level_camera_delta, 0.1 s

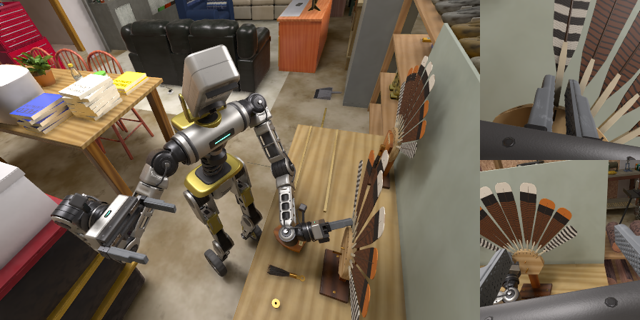R -217 427 234, 97 7 -24, -23 -11 -97, 110. L 291 742 402, 95 -30 4, -23 -79 -57, 13. Base. Camera 1015, -7 71 70, 99 10 0

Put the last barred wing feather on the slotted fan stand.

R500500500 L501499502500500500500 B500500500
